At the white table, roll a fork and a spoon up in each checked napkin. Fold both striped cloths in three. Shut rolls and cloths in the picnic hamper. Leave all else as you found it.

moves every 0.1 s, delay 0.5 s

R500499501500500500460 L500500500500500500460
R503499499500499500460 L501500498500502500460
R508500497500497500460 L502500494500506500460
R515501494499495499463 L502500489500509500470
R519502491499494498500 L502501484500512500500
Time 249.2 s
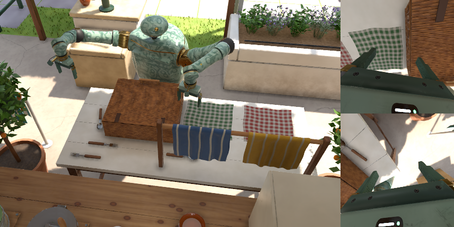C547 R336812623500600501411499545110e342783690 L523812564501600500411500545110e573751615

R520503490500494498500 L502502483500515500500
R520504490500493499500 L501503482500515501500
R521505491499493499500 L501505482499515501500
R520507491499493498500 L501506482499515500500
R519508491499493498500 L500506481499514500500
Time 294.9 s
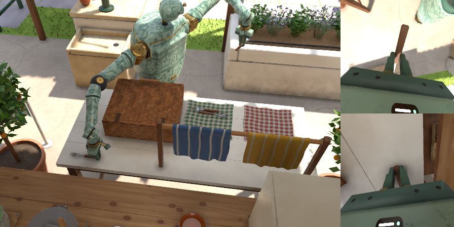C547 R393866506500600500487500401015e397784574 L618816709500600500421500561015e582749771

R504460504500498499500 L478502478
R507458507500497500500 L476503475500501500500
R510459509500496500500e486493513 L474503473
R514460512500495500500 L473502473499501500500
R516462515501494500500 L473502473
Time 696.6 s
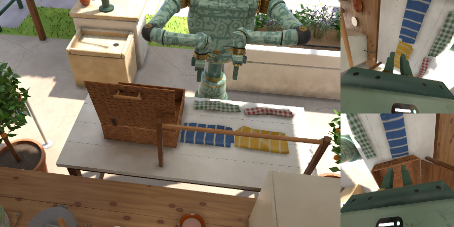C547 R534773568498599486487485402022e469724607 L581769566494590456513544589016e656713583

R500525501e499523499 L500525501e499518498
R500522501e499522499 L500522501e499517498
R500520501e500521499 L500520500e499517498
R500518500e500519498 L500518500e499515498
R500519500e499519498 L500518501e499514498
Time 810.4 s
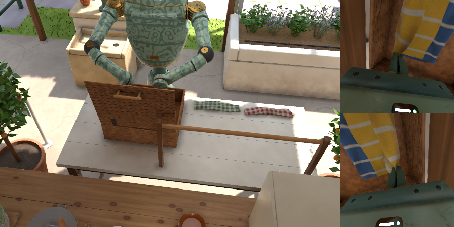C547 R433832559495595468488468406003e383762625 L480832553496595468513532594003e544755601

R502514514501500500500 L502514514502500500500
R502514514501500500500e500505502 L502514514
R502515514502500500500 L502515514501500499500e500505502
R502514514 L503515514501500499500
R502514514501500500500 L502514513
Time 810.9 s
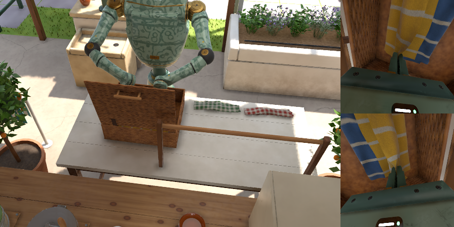C547 R434840568495596472488471405003e382766628 L481840561497596471513529595003e545759603

R502514514501500500500 L502514514501500500500
R502514513501500500500 L502514513502500500500
R501513511501500500500 L502513512
R501510509 L501510509
R501506506 L500506506
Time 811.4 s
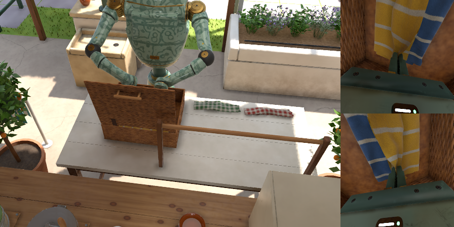C547 R435849575495596474488474404003e382770630 L482849569498596474513526596003e545763604

L500503503
R500501501
hold
hold
R500499500500500500517 L500499501500500500517
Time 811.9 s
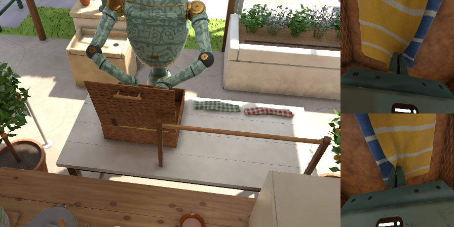C547 R436856582495597476488475404003e382774632 L483856575498597475513525596003e546768606

hold
hold
hold
hold
hold
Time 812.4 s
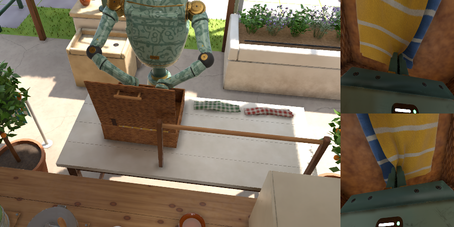C547 R436857582495597476488475404003e382775633 L483857576498597475513525596003e546768607

R501499504503500500500 L501500503503500499500
R502499509506501500500 L501499508505500499500
R502498514508501499500 L501497514507500499500
R502494518509500499500 L502495518509499499500
R502487516509500499500 L502488516509499499500
R502480512507500499500 L502480511508500499500
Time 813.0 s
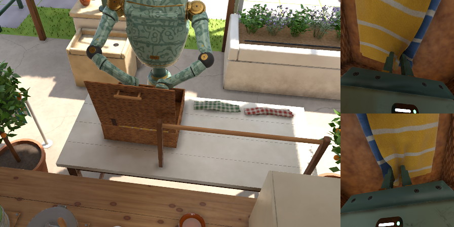C547 R436857583495597476488476404020e382775633 L483857576498597476513524596020e546768607

R500476505505500499500 L501475504505500499500
R499474500 L499473500503500499500
R499474497502500500500 L499474498
R500474496 L500474496501500500500
R500473495 L500473495
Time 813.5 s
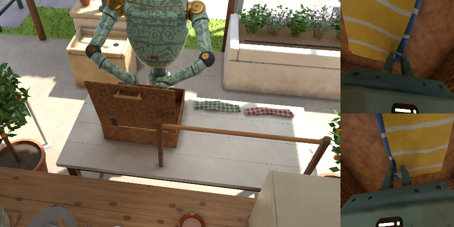C547 R437854589497599490487489401020e381773632 L484854583500599489513511599020e547766606

R499473495 L500473494
R498474495500500499500 L500474494500500501500
R497474494 L500474494
R497475494 L500475494
R498477494500499499500 L501477494
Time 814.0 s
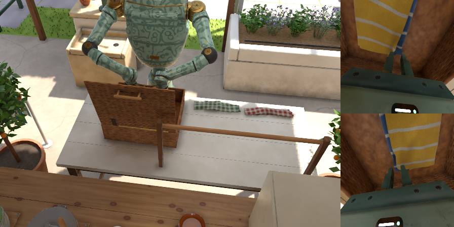C547 R437839589497600495486495401020e378766629 L484839583501600495513505599020e549758603

R498483496 L501483496501500501500
R498489498 L500489497
R499494499 L500494499
hold
hold
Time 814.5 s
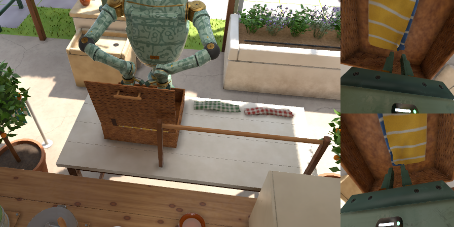C547 R436824586499600495486495401020e376758627 L484824579500600494513506599020e551750601

hold
B500501500
B500504500
L501500500 B500509500
B499515500
B499520500
B499524500
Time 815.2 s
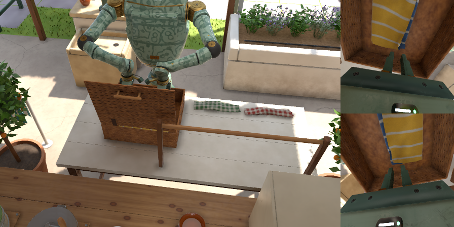C547 R435820585499600495487495401020e375755626 L485820578499600495513505599020e552747601

B499528499
B499533499
B499537500
B499541500
B498544499
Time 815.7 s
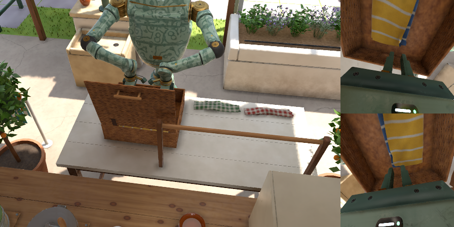C547 R441820584499600495487495401020e381755626 L491820577500600495513505599020e558747600

B498547499
B498549500
B498552500
B498555499
B499556499
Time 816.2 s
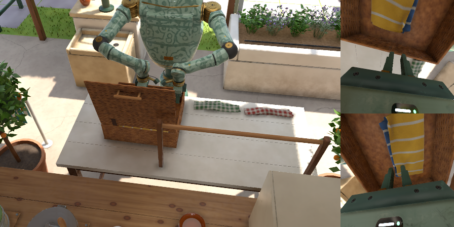C547 R459820582499600495487495401020e399755624 L509821576499600495513505599020e577747598

B498557499
B498558500
B498558500
B498558499
B498557499
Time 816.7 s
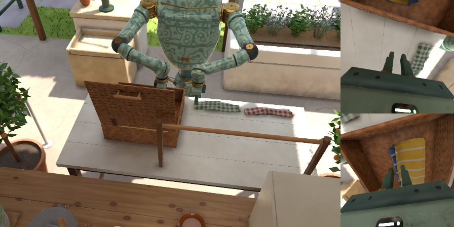C547 R487820580499600495486495401020e427755622 L537821573499600495513505599020e604747596

B498556499
B498555499
B498553500
B498551500
B498548499
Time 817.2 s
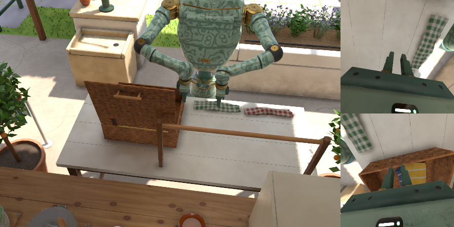C547 R519820577499600495486495401020e459755619 L568821570499600495513505599020e636747592

B499545499
B499542500
B499538500
B499534500
L499499501 B499530500
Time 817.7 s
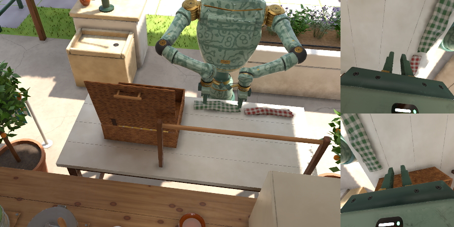C547 R548820574499600495486495401020e488755616 L598821567499600495513505599020e666747589

B499526499
B499521499
B499517500
B500512500
B500506500
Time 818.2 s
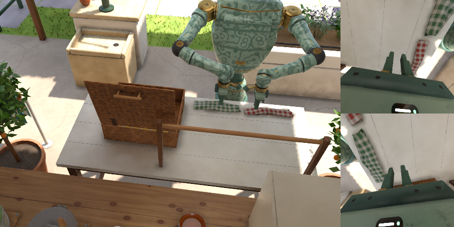C547 R570820572499600495486495401020e510755614 L620821564499600495513505599020e688747587

hold
hold
hold
hold
hold
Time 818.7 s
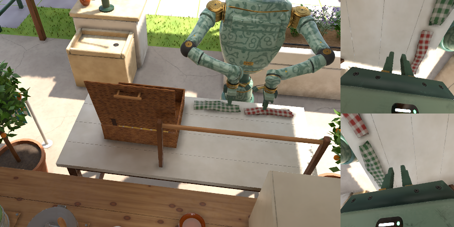C547 R581820571499600495486495401020e521755613 L631820564499600495514505599020e698747586

hold
hold
R497505507500500500540 L504505507500500500540
R495512514500500500540 L509512514500500500540
R493518521501500500540 L514518520501500500531
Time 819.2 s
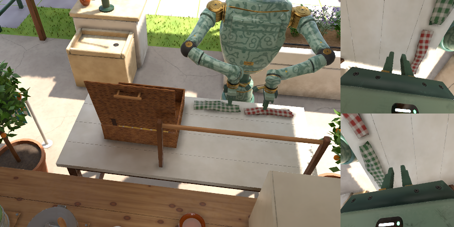C547 R581820571499600495486495401020e521755613 L631820564499600495514505599020e699747586

R491522525501500500514 L516522524
R491523527501500500500 L517524526501500500500
R490523528 L518524527
R490524527501499500500 L518524527501500499500
R490524527502499500500 L518524526502500499500
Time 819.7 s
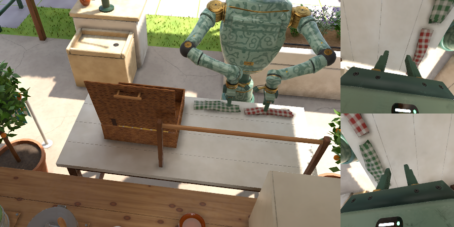C547 R580823573499600495486495401052e520756615 L633823566499600495514505599060e701748586

R491524527 L517524526
R490524527501500499500 L517524526501499500500
R491523526 L517523525
R492521524501500500500 L516521523501500500500
R494515518 L512516518
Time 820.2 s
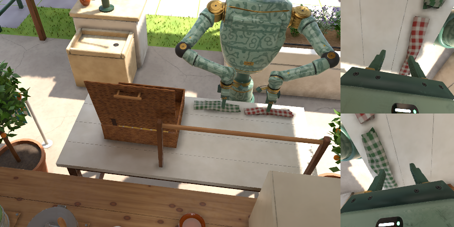C547 R575836588499600497486497401066e513763623 L642836580500600497514503599062e710755591

R496510511 L508510511
R497505506 L504504506
L501501502
hold
hold
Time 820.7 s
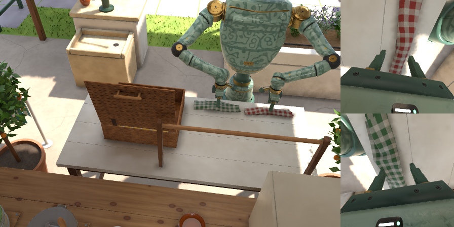C547 R570848601500600499487499401066e508770633 L650848593500600499513501599062e717763598

hold
hold
hold
R501500499 L500500499
hold
hold
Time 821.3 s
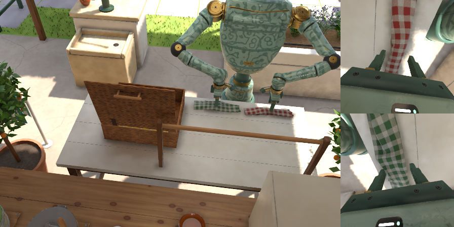C547 R568852605500600500487500401066e507771635 L653852597500600500513500599062e718764600

hold
R500504501 L500504501
R500510500 L500510501
R500515500 L500515501
R500519500 L501518501
R500520500 L500520502
R500519500501500500500e506507499 L500519502
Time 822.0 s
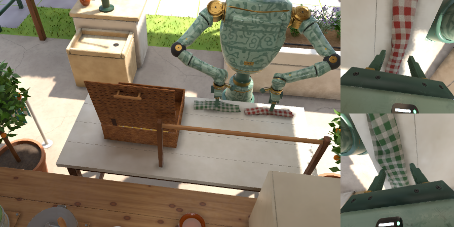C547 R569852605500600500487500401066e507771635 L653852597500600500513500599062e718764599

R500514500e505504499 L501514501500500499500
R500508500e503503500 L501509501
R500504501 L500504500
hold
hold
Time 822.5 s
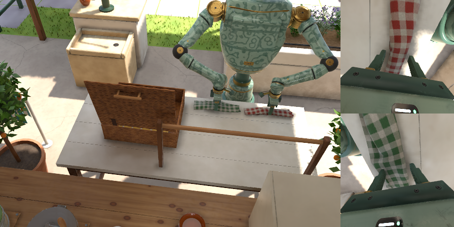C547 R569860605500600500487500401066e510775636 L653860597500600500513500599062e716769601

hold
R500500500 L500500501
R500501500 L500501501
R500502500 L500503500
R500503500 L500503500
R500503500 L500502500
R500502500 L500502500
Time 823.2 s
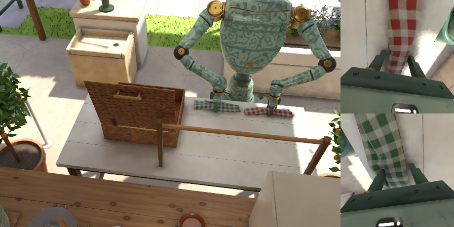C547 R569865605500600501487501401066e511777635 L653865597501600500513500599062e715771601

R500502500 L500503500
hold
hold
R500502500499501500460 L500503500501500500460
R500502500499501500460 L500502500501500500460
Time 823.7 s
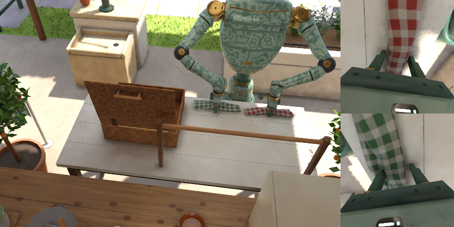C547 R569866605500600501487501401066e512777636 L653866597501600500513500599062e714772602

R499502500499500500460 L500502502501500500460
R499502500500500500490 L501502503500500500477
R499502500500500500491
R499502500499500500491
R499503500499500500491 L501503503
hold
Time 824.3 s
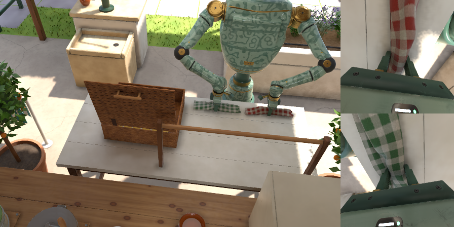C547 R569866605500600501486501401026e512777636 L653866597500600500513500599023e714772602

R499502500
hold
hold
L501502503
hold
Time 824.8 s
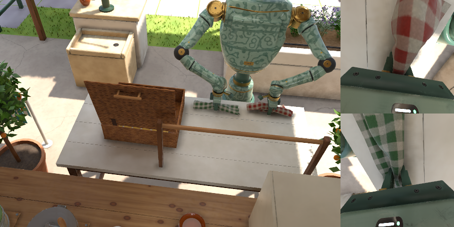C547 R569866605500600500487501401018e512777636 L653866597500600499513501599019e714772602

L501503503
hold
R499503500
hold
hold
R499502500
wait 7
R499499500 L501499503
R499495500 L501495502501500500500
R499489499 L500489499
R500485498 L500485498
R500484497 L499484498501499500500
R500484497500500501500 L499485497
R500484496 L500485496500500500500
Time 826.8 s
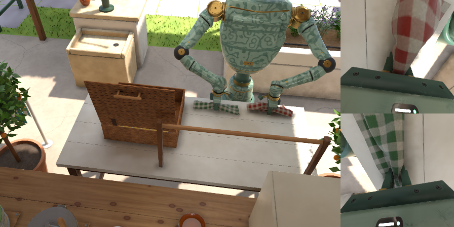C547 R568866605500600500487500401018e512777636 L653866597500600500513500599019e715772602

R500485497 L499485495
R500486496 L499486495
R501487496 L499487495
R501491497 L499490496
R501494497 L500494497
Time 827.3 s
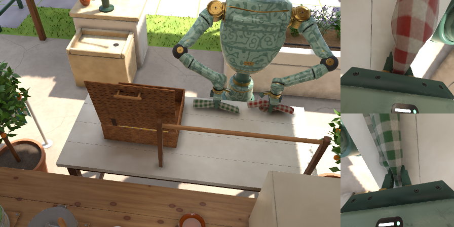C547 R568859604500600500487500401018e510774635 L653859596500600501512499599019e716768600

L500497499
R500499500
hold
hold
hold
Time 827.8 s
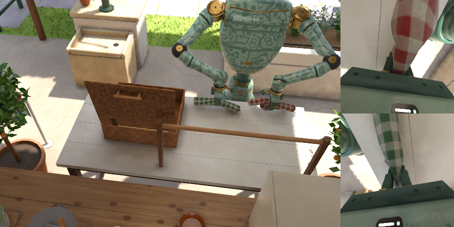C547 R568852601499600500487500401018e509771633 L653852594500600501513499599019e717764599

hold
hold
hold
hold
hold
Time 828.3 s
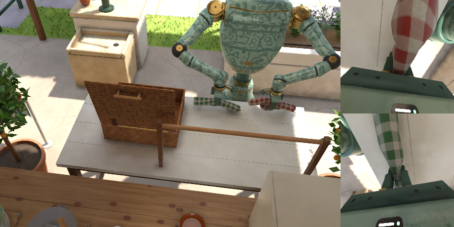C547 R568851601499600500487500401018e509770633 L653851593500600501513499599019e718763599

hold
hold
R500496498500499499500 L500496497
R501492496499499498500 L500492493
R501489494499500497500 L501488488
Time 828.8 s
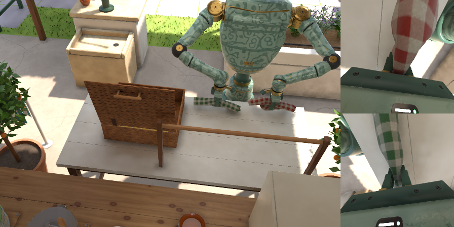C547 R568851601499600500487500401018e509770633 L653851593500600501513499599019e718764599

R501487493500500496500 L501486485
R500486492500500496500 L500485484
R500486492499500496500 L500485484
R501486492499500496500 L500484484
R501486492499500496500 L500484484
R501486492499500496500 L500486485499501500500
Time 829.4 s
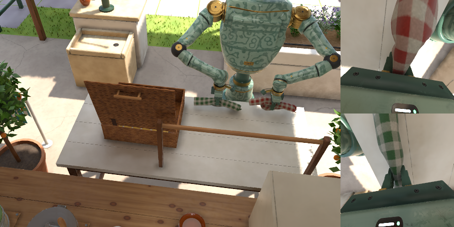C547 R569848599502600499487499401018e508769633 L653848590500600501513499599019e718761598

R501487493500500496500 L500487486
R501490495 L500490490
R500494497500500499500 L500493494
R500497499499500499500 L500496497
hold
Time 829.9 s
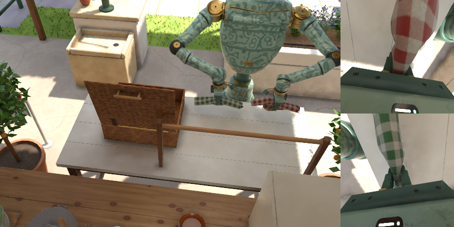C547 R569841595510600498487500401018e505766634 L653840581500600501513499599019e718756596

hold
hold
hold
hold
R502496499 L502496497
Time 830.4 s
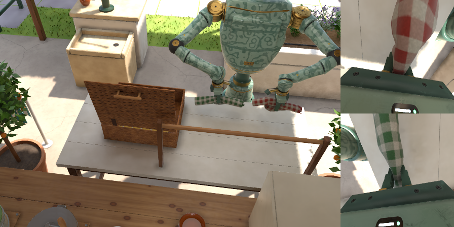C547 R569837592514599498487500401018e504764634 L653836576500600500513500599019e718753595

R505492497500500501500e503494492 L503492492
R508488496 L504488486499500501500
R510486494501500501500 L505485483
R510486494501500501500 L506484482
R510486494 L506485482499500500500
R510485495500500501500 L505484482
R510485495 L505484482498499500500
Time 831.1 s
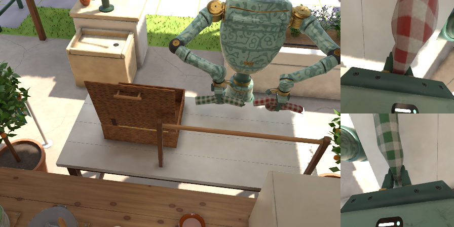C547 R571834591513599498487499401018e504763633 L654833574500600500513500599019e718752595

R510486494500500501500 L506484482
R510485494500500501500 L506485482499500500500
R510485494500500501500 L505484482
R510486494500500501500 L505484483499500500500
R509486494501500501500 L505486483498500500500
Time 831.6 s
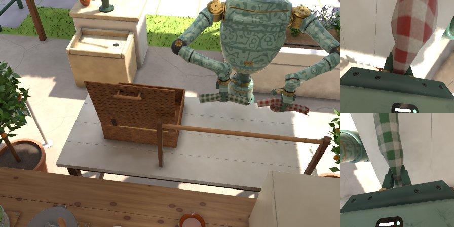C547 R576827588512599498487500401018e508760627 L657825563499600498513502599019e720748594

R509487495500500501500 L505486484
R507490497500500501500 L503489489
R504493498 L502493493
L501496497
hold
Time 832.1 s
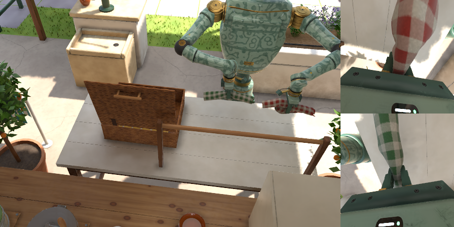C547 R581820584510599499487500401018e513757621 L660818554499600497513504599019e720744593

hold
hold
L500500500500500501500
hold
hold
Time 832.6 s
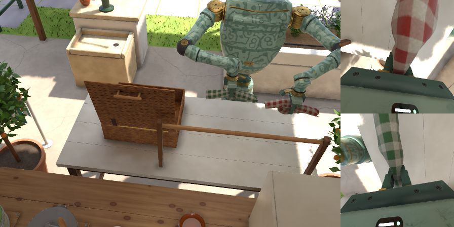C547 R584815582509600499487500401018e516755617 L661813548499600495513505599019e719742593

B500499500
L500499501 B500498500
R500499500 B500497500
B500496500
B500496500
B500495500
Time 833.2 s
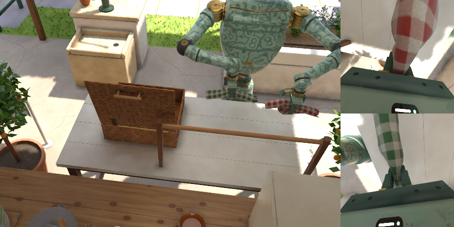C547 R584815582509600499487500401018e516755617 L661813548499600495513505599019e719742593

B501494500
B501493500
B500492500
B500492500
B501491500
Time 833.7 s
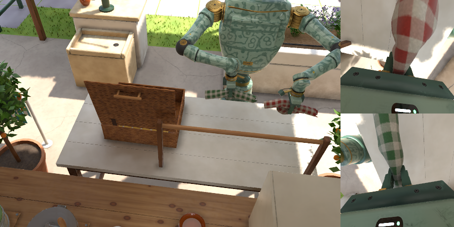C547 R583815583509600499487500401018e514755617 L660813549499600495513505599019e718742593

B501491500
B500490500
B500490500
B501490500
B501490500
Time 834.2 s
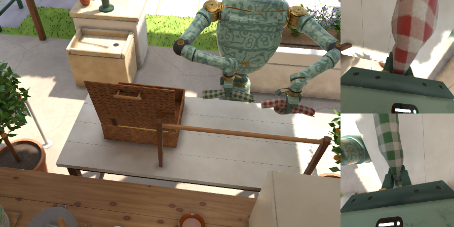C547 R579815583509600499487500401018e510755618 L656813549499600495513505599019e714742594

B500489500
B500489501
B501489501
B501490500
B500490500
